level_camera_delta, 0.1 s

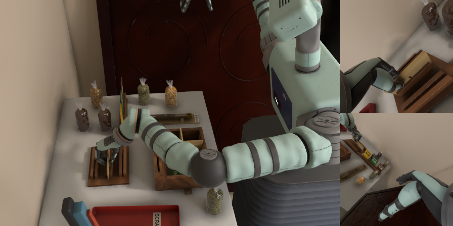R 98 575 1247, 0 100 0, -100 0 -9, 81, tips 13 -10 103, 18 89 104, 3 90 105. L -197 872 789, -5 100 0, 99 5 9, 3, tips 13 -29 104, 18 -45 106, 3 -44 106. Base. Camera 923, 0 65 76, 100 0 0

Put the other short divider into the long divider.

R500500500500500500500 L500500500500500500497t500496500i500502499m500500499 B500500500
